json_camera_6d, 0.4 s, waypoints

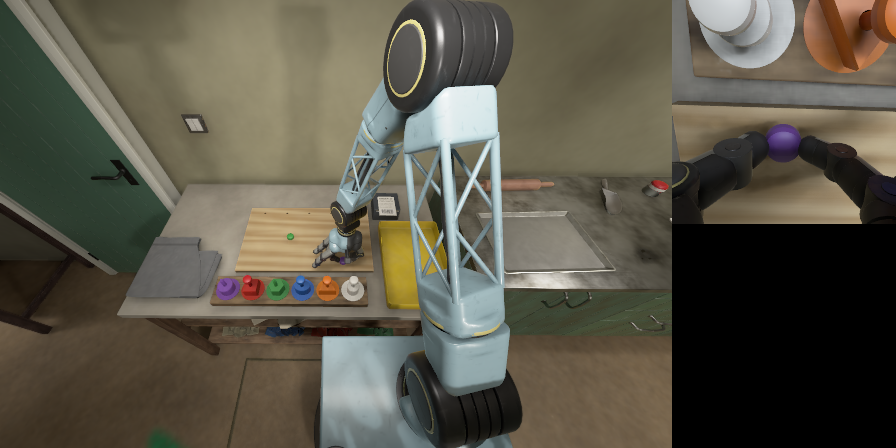R 28 130 956, -3 62 78, -100 -3 -2, 22, tips 0 -24 175, 30 105 171, 0 21 177, -30 105 172. Base. Camera 924, 0 -62 -78
{"arm": {"position": [0.028, 0.130, 0.956], "rotation": [-0.007, 0.782, -0.623, -0.999, -0.026, -0.022], "gripper": 0.022, "thumb": [0.000, -0.024, 0.175], "index": [0.030, 0.105, 0.171], "middle": [0.000, 0.021, 0.177], "ring": [-0.030, 0.105, 0.172]}, "base": [0.000, 0.000, 0.000]}

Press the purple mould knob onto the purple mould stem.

{"arm": {"position": [-0.033, 0.093, 0.888], "rotation": [-0.008, 0.779, -0.627, -0.999, -0.026, -0.021], "gripper": 0.007, "thumb": [0.000, -0.003, 0.167], "index": [0.030, 0.099, 0.175], "middle": [0.000, -0.009, 0.164], "ring": [-0.030, 0.108, 0.170]}, "base": [0.000, 0.000, 0.000]}
